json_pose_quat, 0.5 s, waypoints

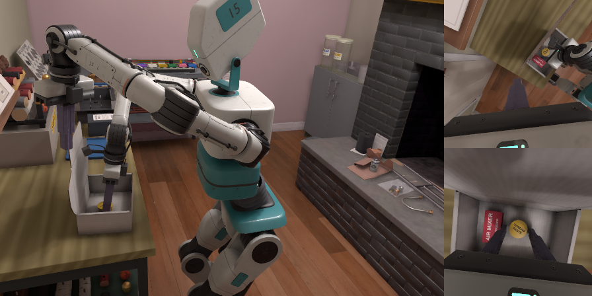R 459 43 843, 18 -1 -98, -6 -100 0, 62. L 531 216 1150, 9 -1 -100, -73 -68 -6, 0. Base. Camera 378 1107 1559, -25 -87 -43, -97 24 7
{"right": {"position": [0.459, 0.043, 0.843], "rotation": [0.001, 0.995, -0.028, 0.092], "gripper": 0.062}, "left": {"position": [0.531, 0.216, 1.150], "rotation": [0.016, -0.915, 0.400, -0.043], "gripper": 0.000}, "base": [0.000, 0.000, 0.000]}

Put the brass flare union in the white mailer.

{"right": {"position": [0.446, -0.007, 0.935], "rotation": [-0.007, 0.985, -0.149, 0.089]}, "base": [0.000, 0.000, -0.001]}
